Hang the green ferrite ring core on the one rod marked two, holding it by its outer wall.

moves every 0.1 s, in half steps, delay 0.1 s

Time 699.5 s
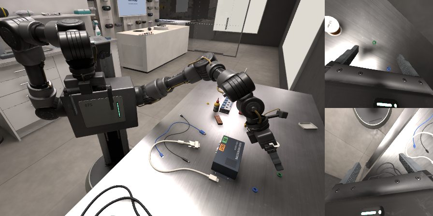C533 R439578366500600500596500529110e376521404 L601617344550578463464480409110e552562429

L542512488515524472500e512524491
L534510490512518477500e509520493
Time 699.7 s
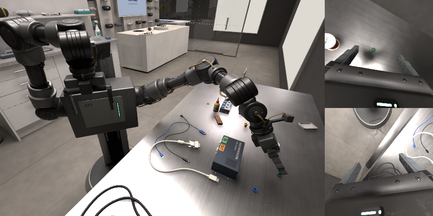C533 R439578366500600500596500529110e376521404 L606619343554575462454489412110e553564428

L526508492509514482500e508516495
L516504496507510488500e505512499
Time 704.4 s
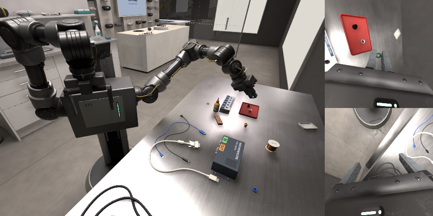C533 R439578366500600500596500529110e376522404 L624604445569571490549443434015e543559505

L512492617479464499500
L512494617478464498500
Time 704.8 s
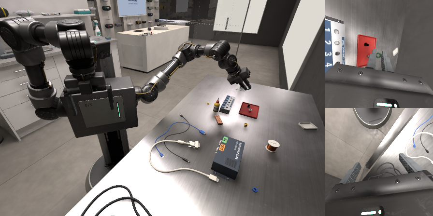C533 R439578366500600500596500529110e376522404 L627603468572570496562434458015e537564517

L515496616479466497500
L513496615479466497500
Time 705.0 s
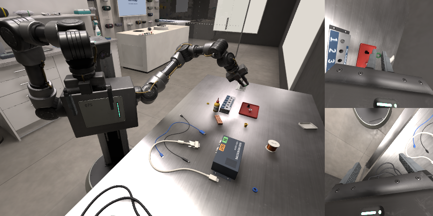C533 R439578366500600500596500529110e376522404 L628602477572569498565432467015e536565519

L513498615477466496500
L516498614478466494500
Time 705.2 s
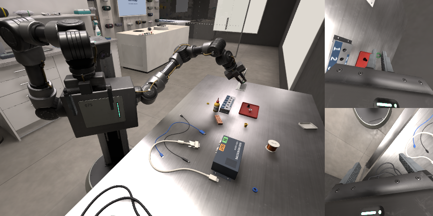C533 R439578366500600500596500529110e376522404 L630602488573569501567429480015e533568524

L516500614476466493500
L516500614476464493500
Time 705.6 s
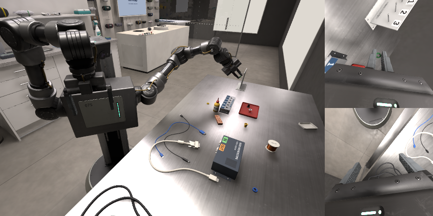C533 R439578366500600500596500529110e376522404 L633602510574566507566425508015e529573531

L519508612477468491500
L519510600480470490500
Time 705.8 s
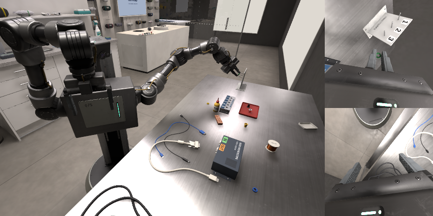C533 R439578366500600500596500529110e376522404 L635603522575565510562425521015e528577533

L518510587482474491500
L518512564485480494500
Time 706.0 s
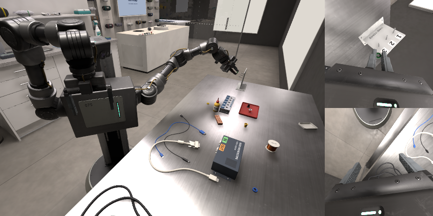C533 R439578366500600500596500529110e376521404 L637604532576564513558425533015e528580534

L515512541490486494500
L509510520495492497500
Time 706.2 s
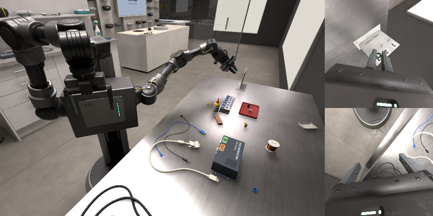C533 R439578366500600500596500529110e376521404 L638605539576563515553426541015e529581535

hold
hold
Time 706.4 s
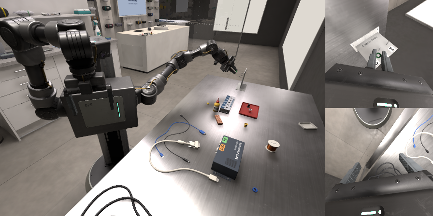C533 R439578366500600500596500529110e376521404 L640606542576562516551426545015e529583535

hold
hold
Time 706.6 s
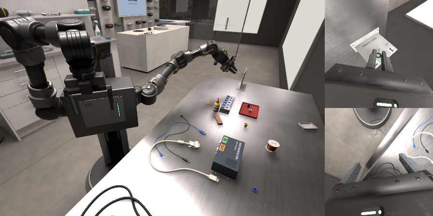C533 R439578366500600500596500529110e376521404 L640606542576562517551426545015e529583535

hold
L501498498
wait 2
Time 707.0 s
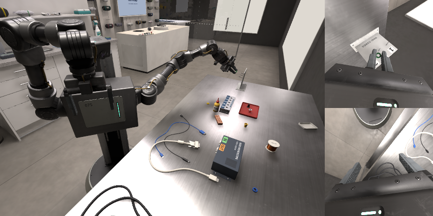C533 R439578366500600500596500529110e376521404 L640606542576562517551426545015e529583535

hold
L509508508
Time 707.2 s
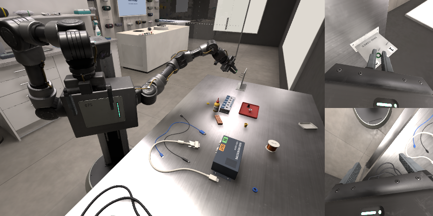C533 R439578366500600500596500529110e376521404 L640606542576562517551426545015e530583535

L520518517
L529526522
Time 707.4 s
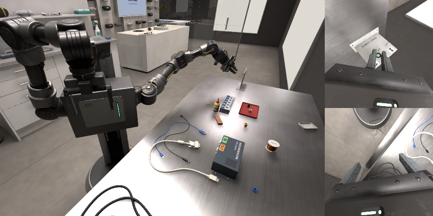C533 R439578366500600500596500529110e376521404 L641607543576562517551426545015e530583535

L530526520502500501500
L527520514
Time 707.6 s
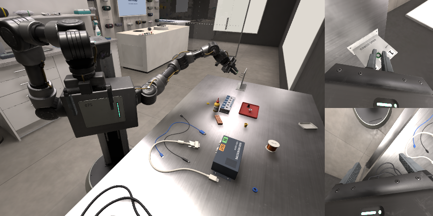C533 R439578366500600500596500529110e376521404 L645610545576563516551426545015e533585533

L520512505
L515506498
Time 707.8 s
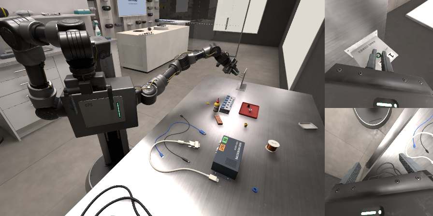C533 R439578366500600500596500529110e376521404 L647612546576563517551426544015e535585531

L514504492
L515504490
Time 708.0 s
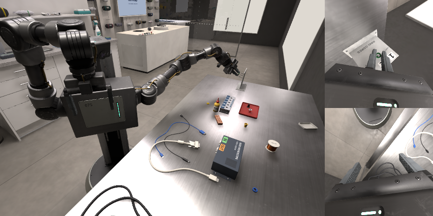C533 R439578366500600500596500529110e376521404 L648612545576563517551426544015e537585530

L515504490
L518506490
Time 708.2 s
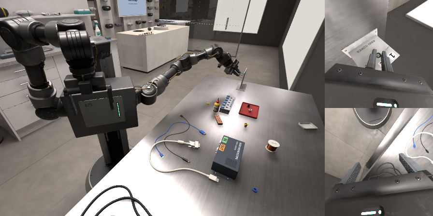C533 R439578366500600500596500529110e376521404 L650613544576563517551426544015e538585529

L518506490
L516508489
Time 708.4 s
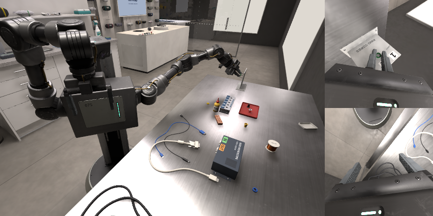C533 R439578366500600500596500529110e376521404 L651613544576563517551426544015e539585528

L512506491
L508504495
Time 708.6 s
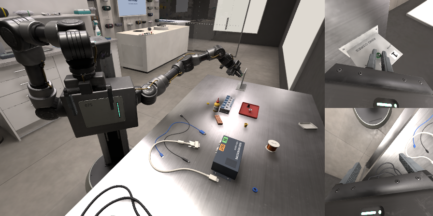C533 R439578366500600500596500529110e376521404 L653614543576563517551426544015e540586527

hold
hold
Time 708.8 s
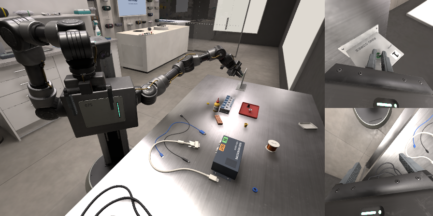C533 R439578366500600500596500529110e376521404 L654615542576563517551426544015e541586526

hold
L500498500500500500512
hold
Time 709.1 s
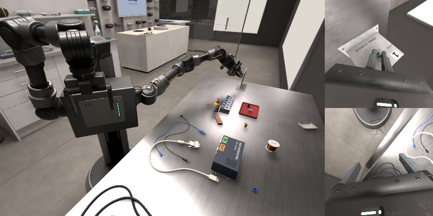C533 R439578366500600500596500529110e376521404 L653615542576563517551426544015e541586526

hold
hold
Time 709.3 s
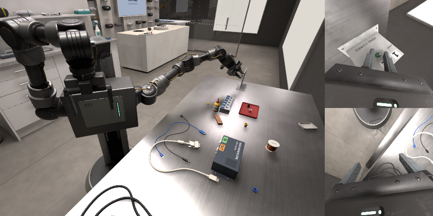C533 R439578366500600500596500529110e376521404 L654614542576563517551426544027e542586526

L493498503
L483496509
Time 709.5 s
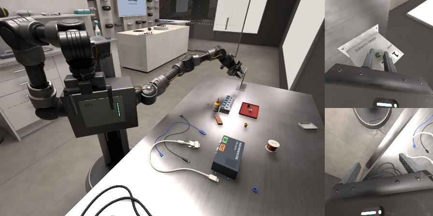C533 R439578366500600500596500529110e376521404 L654614542576563517551426544027e542586526

L470488515
L454478519
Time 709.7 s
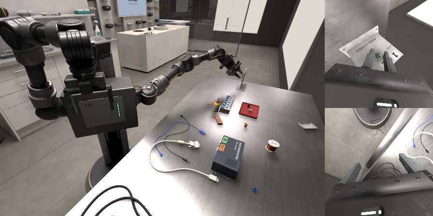C533 R439578366500600500596500529110e376521404 L651614544576563517551426544027e539586529

L436464518500500500523
L418450512
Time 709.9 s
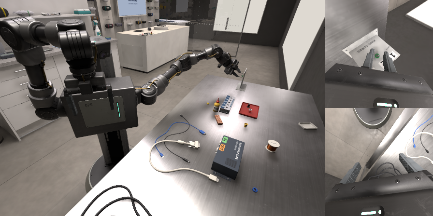C533 R439578366500600500596500529110e376521404 L645611546576563517551426544027e534585532

L417446506500500500540
L428450499500500500529
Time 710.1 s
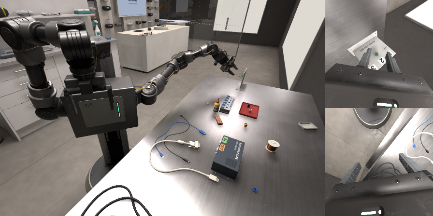C533 R439578366500600500596500529110e376521404 L639607546576562517551426544048e530584535

L451466496
L476484497
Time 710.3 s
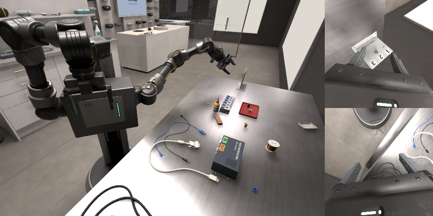C533 R438578366500600500596500529110e376521404 L632602546576562518550426544070e524582538

L494496499
hold
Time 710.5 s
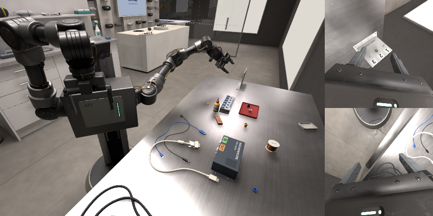C533 R439578366500600500596500529110e376521404 L630601546576562518550426544070e522581539

hold
hold
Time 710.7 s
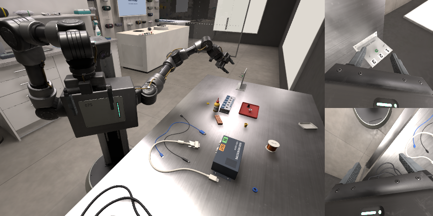C533 R439578366500600500596500529110e376521404 L630601546576562517551426544070e522581539

hold
hold
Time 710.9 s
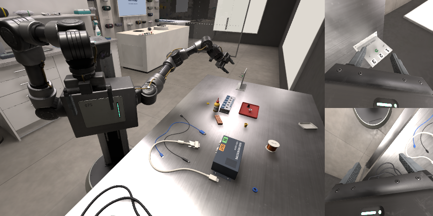C533 R439578366500600500596500529110e376521404 L630601546576562517551426544070e522581539

hold
hold
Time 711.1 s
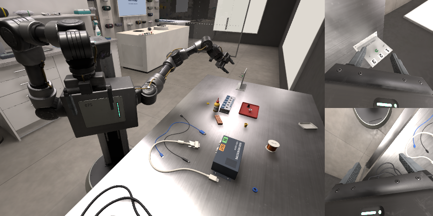C533 R439578366500600500596500529110e376521404 L630601546576562517551426544070e522581539

hold
hold
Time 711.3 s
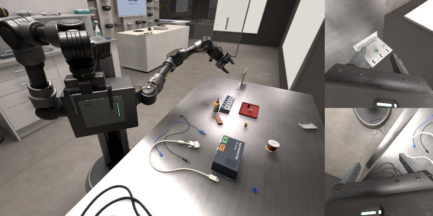C533 R439578366500600500596500529110e376521404 L630601546576562517551426544070e522581539

done
